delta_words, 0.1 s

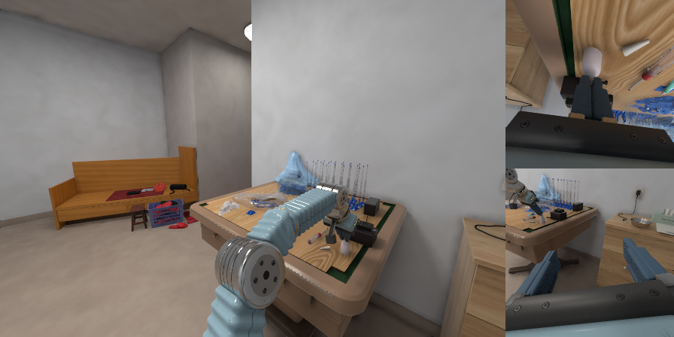R 425 251 -32, 33 7 94, 92 -26 -30, 94. L 323 349 589, 45 80 39, -66 0 75, 6. Camera 420, 0 18 98, 100 0 0

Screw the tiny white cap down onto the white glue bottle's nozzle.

R right 0 L down 6 tipaway 0 close 5
